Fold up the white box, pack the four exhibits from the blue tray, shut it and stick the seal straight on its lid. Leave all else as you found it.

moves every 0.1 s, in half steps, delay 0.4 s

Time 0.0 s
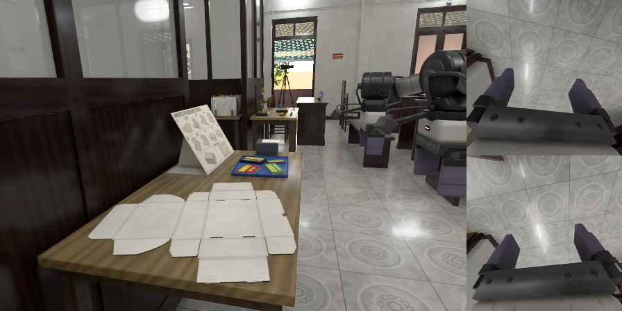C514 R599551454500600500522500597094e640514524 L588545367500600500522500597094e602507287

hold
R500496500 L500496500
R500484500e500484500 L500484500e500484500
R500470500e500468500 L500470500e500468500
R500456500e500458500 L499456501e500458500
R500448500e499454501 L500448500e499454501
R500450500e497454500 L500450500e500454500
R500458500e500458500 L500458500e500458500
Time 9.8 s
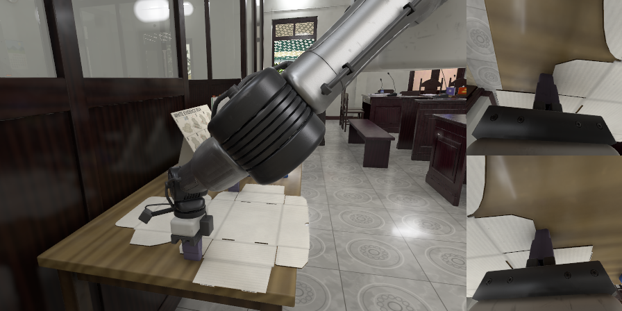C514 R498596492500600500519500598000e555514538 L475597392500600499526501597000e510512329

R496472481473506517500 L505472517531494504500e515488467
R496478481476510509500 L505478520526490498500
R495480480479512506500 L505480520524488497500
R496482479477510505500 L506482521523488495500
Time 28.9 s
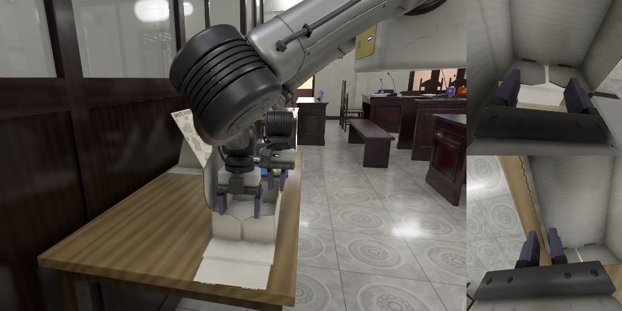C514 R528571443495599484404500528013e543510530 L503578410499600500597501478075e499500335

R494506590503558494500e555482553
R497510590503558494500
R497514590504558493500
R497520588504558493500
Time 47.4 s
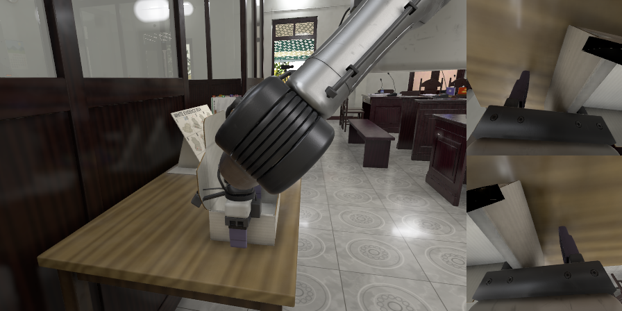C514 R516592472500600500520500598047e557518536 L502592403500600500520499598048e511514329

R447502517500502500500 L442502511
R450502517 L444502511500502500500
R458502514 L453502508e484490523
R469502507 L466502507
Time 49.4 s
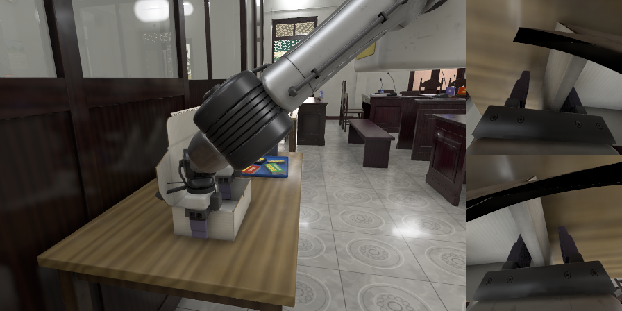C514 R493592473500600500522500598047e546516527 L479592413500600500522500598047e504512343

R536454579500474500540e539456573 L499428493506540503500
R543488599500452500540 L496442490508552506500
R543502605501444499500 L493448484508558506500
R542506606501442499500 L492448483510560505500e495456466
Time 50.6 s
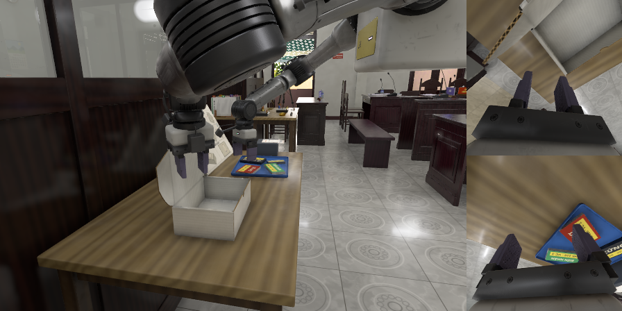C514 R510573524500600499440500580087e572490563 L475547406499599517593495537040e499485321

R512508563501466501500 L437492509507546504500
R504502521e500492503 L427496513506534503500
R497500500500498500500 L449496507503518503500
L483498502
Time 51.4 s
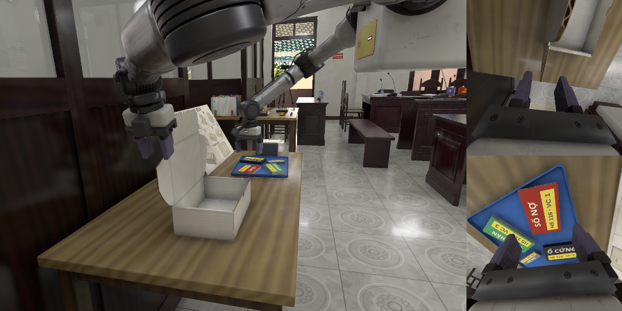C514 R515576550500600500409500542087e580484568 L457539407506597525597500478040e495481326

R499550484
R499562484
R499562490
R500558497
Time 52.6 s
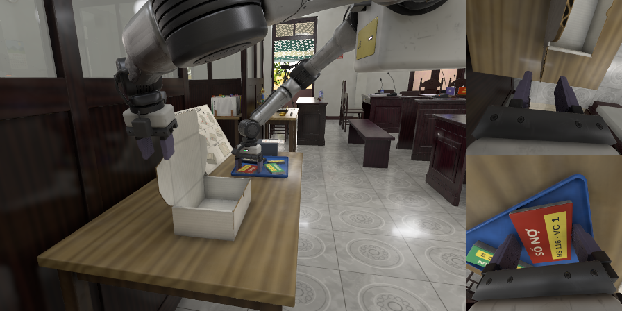C514 R515595547500600500410500543087e574495562 L457539407506597525597500478040e495481326

hold
hold
R500500500500500500493
R500500500500500500504
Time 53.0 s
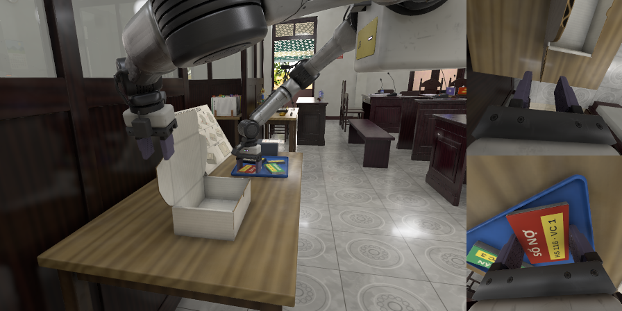C514 R515595547500600500410500543074e574495562 L457539407506597525597500478040e495481326

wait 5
R496448487
R493402469
R481400439499496501500e497456517
R475428409499492499500
R470452386499490499500
R469470379500490500500
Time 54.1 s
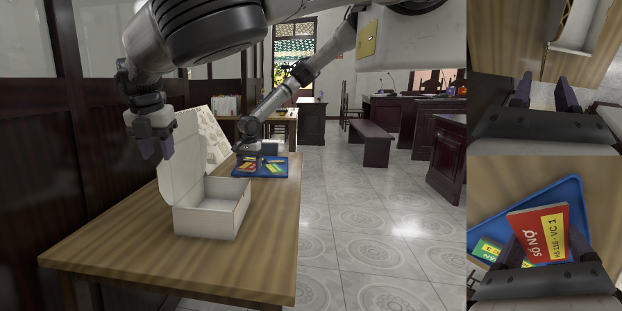C514 R514584544500600501410500543074e576490565 L457539407506597525597500478040e495481326

R467480377500490500500
R466484379500490500500
R467488377500488500500e425520447
R467492377500488500500e423520438
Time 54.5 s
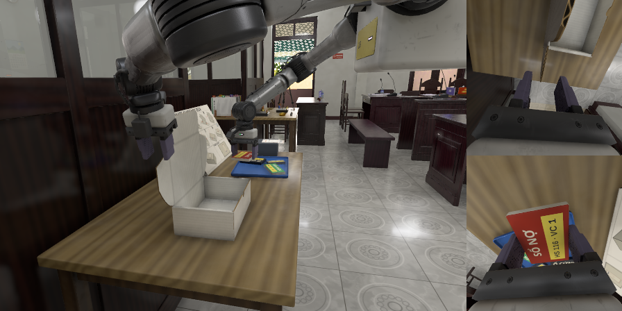C514 R508573521500600500407500536074e568489562 L457539407506597525597500478040e495481326

R466496379500490500500e425524431
R465498377500490500500e428526423 L500502500
R465500377500492500500e431524414
R466502379500494500500e437522409
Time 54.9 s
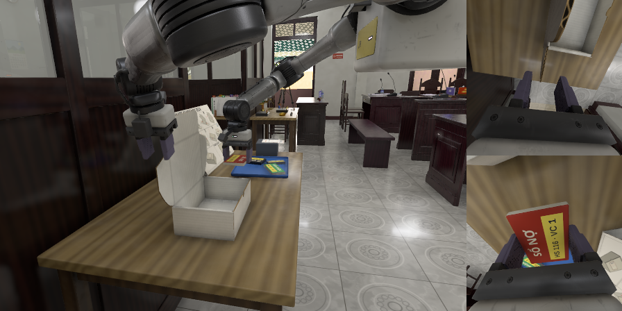C514 R500570495501600501404500529074e552494550 L457539407506597525597500478040e495481326

R466506379e442524403
R466510379e448522398
R466516379e454522389
R468520390e465520393
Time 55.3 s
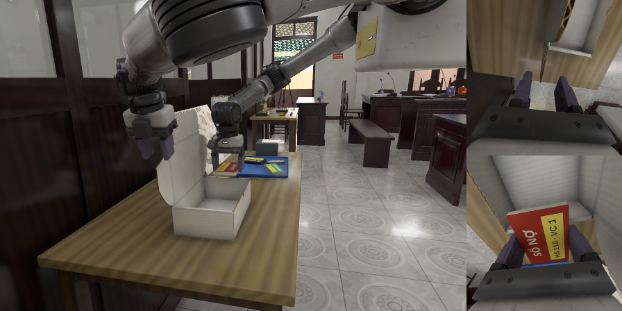C514 R493570471501600501403501523074e540498537 L457540407506597525597500478040e495481326

R480514431499500501500
R494504479
hold
hold
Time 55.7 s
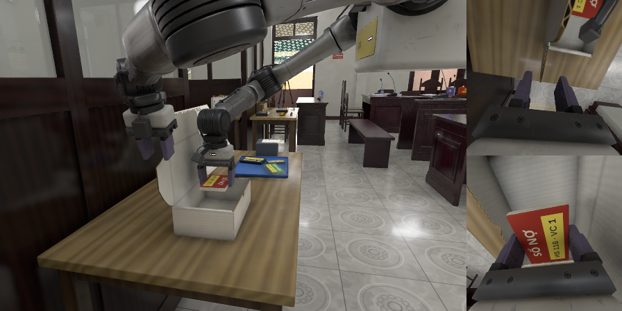C514 R485574442501600501403501522074e526504508 L457540407506597525597500478040e495481326

hold
hold
R498536504
R498572504
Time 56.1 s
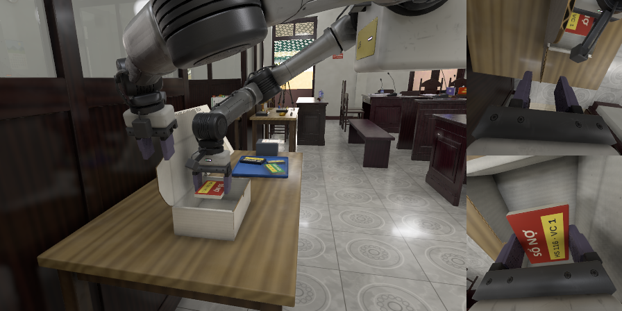C514 R484574440500600500403500522074e525505506 L457540407506597525597500478040e495481326

R500584503
R497578503
R497558503500498500500
R499534501500498500512
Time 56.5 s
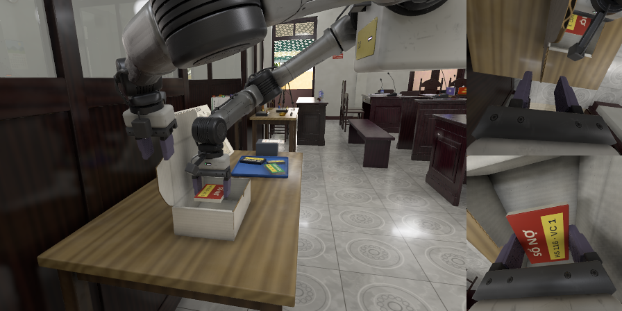C514 R484582440501600500403501522074e527508503 L457540407506597525597500478040e495481326

R500516500
hold
hold
hold
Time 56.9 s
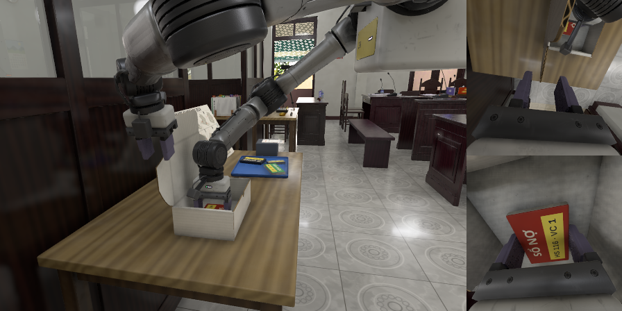C514 R484594440501600500402501522074e529513498 L457540407506597525597500478040e495481326

hold
hold
hold
R500448500e486472526
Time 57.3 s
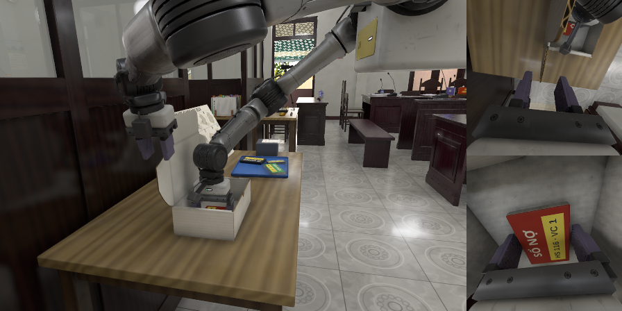C514 R484596440501600500402501521086e530514497 L457540407506597525597500478040e495481326

R501396507
R503384533
R516406559
R528440589
R533472609500500500505
R536490620e547474603
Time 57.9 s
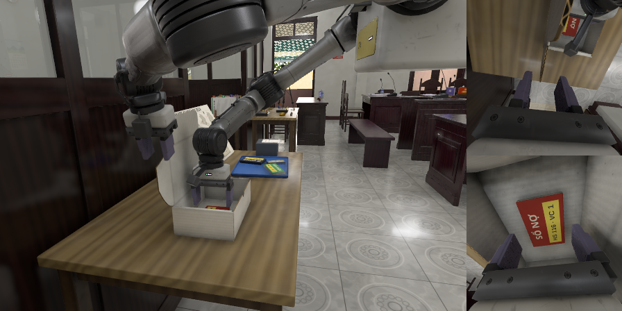C514 R484579443500600500402500521086e527506507 L457540407506597525597500478040e495481326

R536498620
R533500620
R536502617501504499500
R534500616501522499500
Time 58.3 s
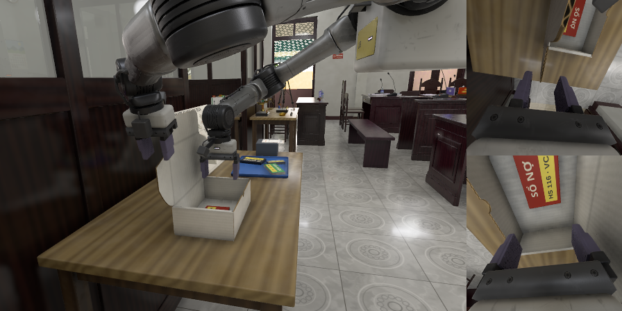C514 R491570465500600500402500521090e535500529 L457540407506597525597500478040e495481326

R532500613500542500500
R530502609500554500500e570480560
R532506607500558500500e566478553
R529506607500560500500
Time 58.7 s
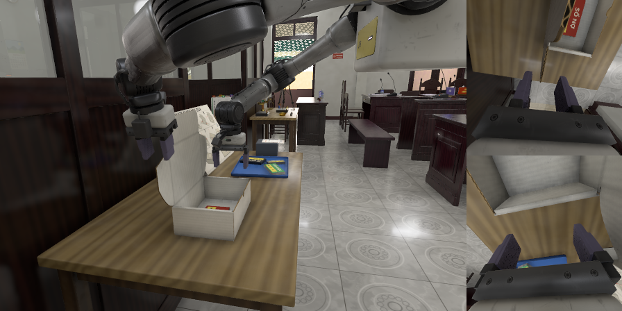C514 R498570487500600501403500525091e545497544 L457540407506597525597500478040e495481326

R529506607500560500500
R529506607500558500500
R530506609500558500500
R530508609500560500500
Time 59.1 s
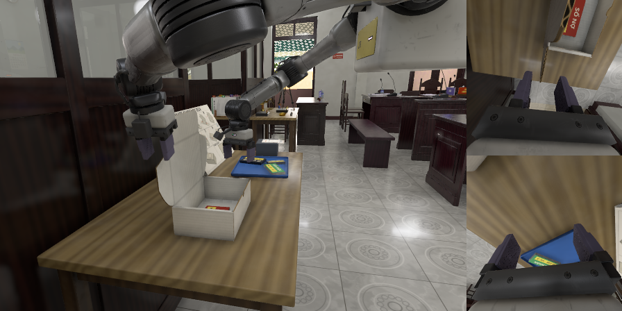C514 R505571515500600500425500566091e564491559 L457540407506597525597500478040e495481326

R529508607500560500500
R529508607500560500500e542478518
R529506607500560500500
R530506609500558500500
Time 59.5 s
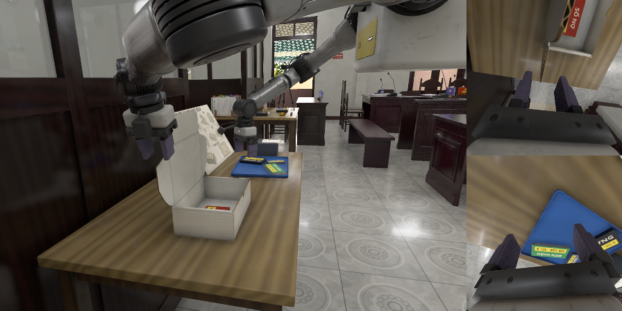C514 R511572535500600500456500590091e575489565 L457540407506597525597500478040e495481326

R530508609501558499500
R529508607503560500500
R526506599501556501500
R518502563500534500500
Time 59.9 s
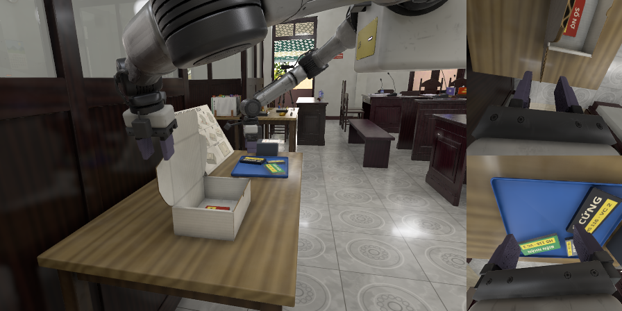C514 R518574562500600499506501600091e587484569 L457540407506597525597500478040e495481326

hold
hold
hold
R490526504
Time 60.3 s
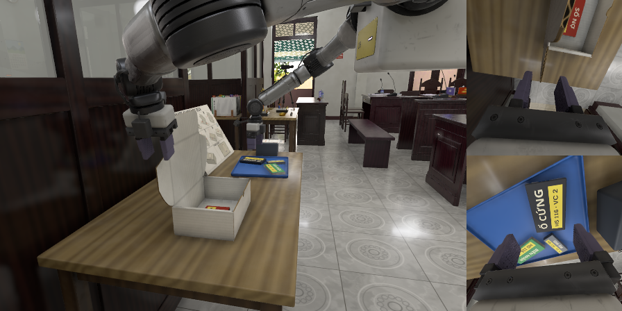C514 R524575581500600500541500591091e590483570 L457540407506597525597500478040e495481326

R481554506
R480566502
R489564502e463538478
R496558504
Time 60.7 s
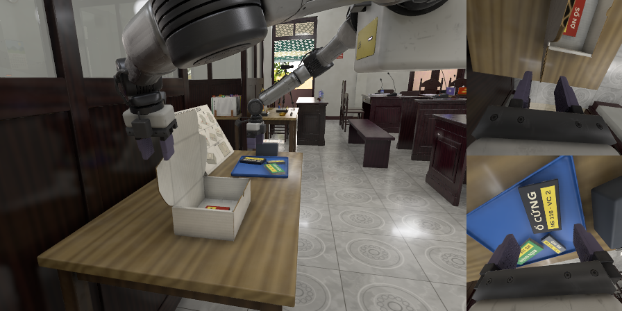C514 R524576582501600500543500590091e590483570 L457540407506597525597500478040e495481326

R499548501
R500530500
R500510500
hold
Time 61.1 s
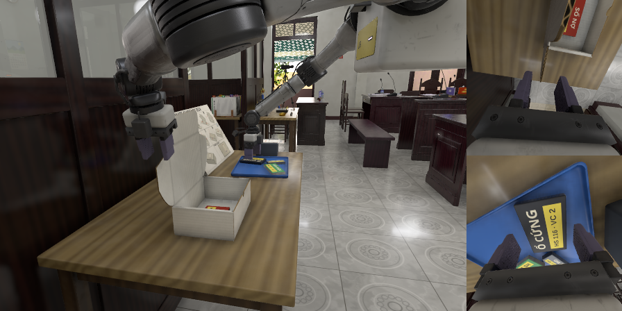C514 R520591583501600500542500591091e581494565 L457540407506597525597500478040e495481326

R500498500501500501477
hold
hold
hold
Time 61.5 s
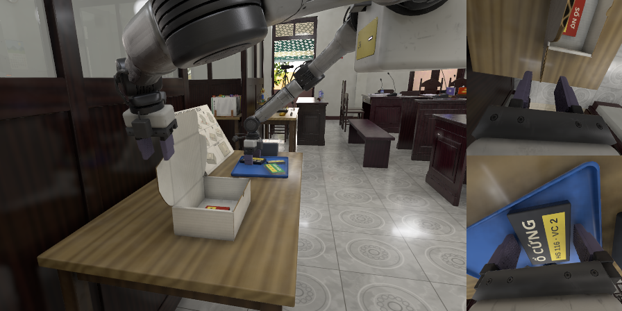C514 R520595583501600500542500591091e580496563 L457540407506597525597500478040e495481326

hold
R500500500
hold
R500500500499500499494
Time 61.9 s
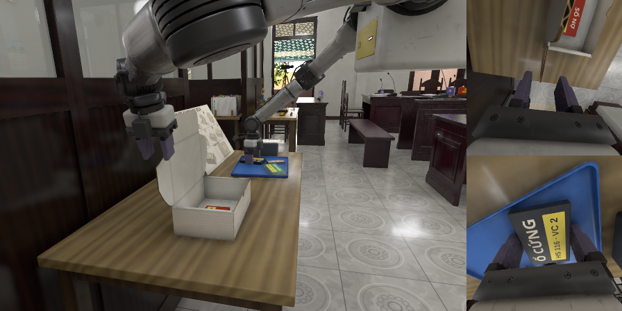C514 R521595583500600500542500591073e580496563 L457540407506597525597500478040e495481326

hold
hold
hold
hold
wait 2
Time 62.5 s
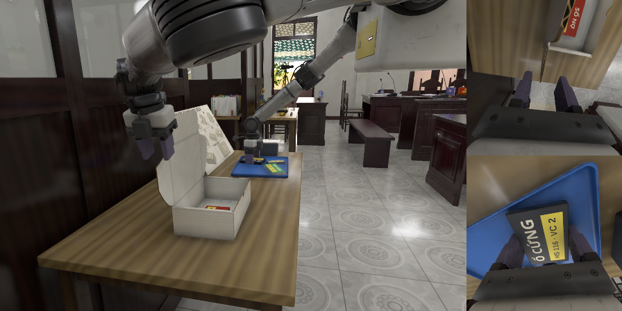C514 R521595583500600500542500591073e580496563 L457540407506597525597500478040e495481326

R495450486
R491404467500498500500
R485402440500484500500
R480432409500466500500
R474462387500450500500e490482504
R473480386499442499500
R473486389499438499500
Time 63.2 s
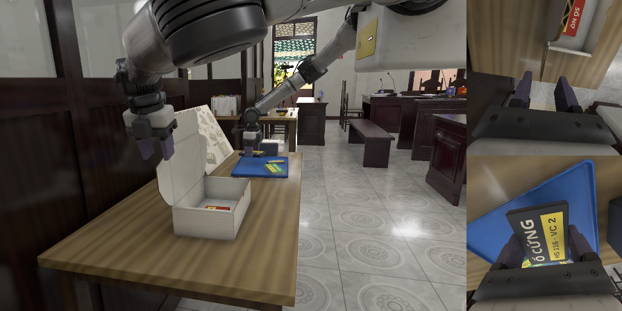C514 R519580576500600501538499593073e585487568 L457540408506596526597500478040e495481326

R474488387499436501500
R474490385499436501500
R476490386500438500500
R474488387500438500500e443514474
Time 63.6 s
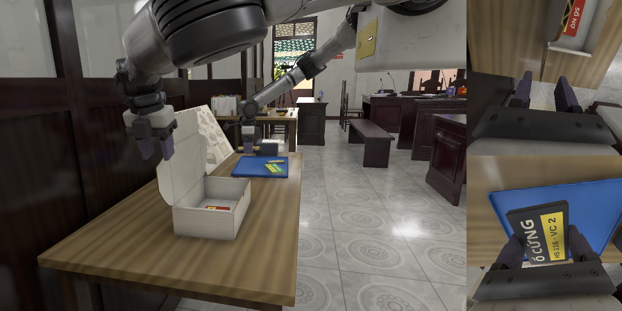C514 R513574551501600501497499600073e581486567 L457540407506597525597500478040e495481326

R474488387500438500500e436512470
R473488386500438500500e433514464
R473492386499438499500
R473494389499440499500
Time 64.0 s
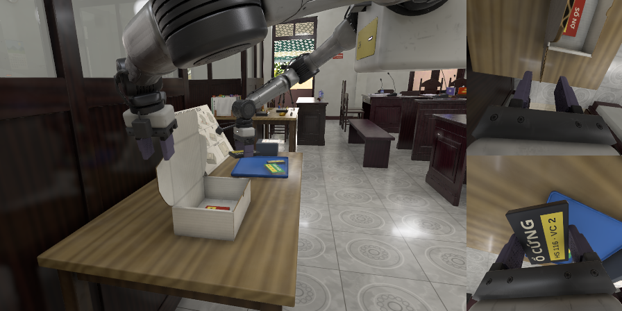C514 R508572526500600500451500587073e571490563 L457540407506597525597500478040e495481326

R470494389500440500500
R470496386500442500500
R467500383500448500500e425512428
R466500379499470501500e426514418
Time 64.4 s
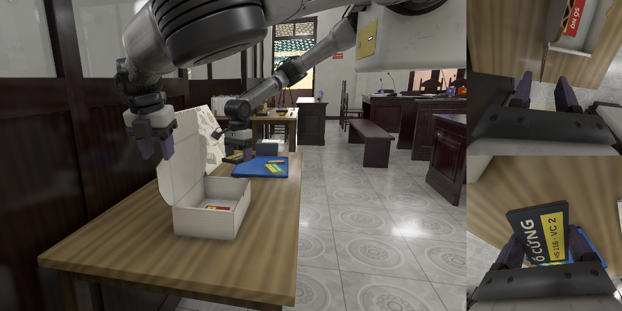C514 R501570502500600500417500555073e556493554 L457540407506597525597500478040e495481326

R465500377499490501500
R466504379
R466510376
R465516377
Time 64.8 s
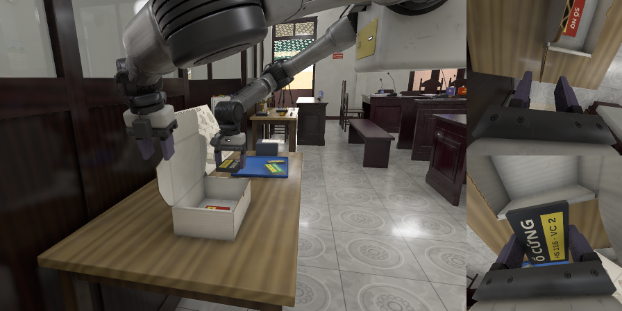C514 R494570476500600500403500522073e540497538 L457540407506597525597500478040e495481326

R467520386
R480512431
R494504479
hold
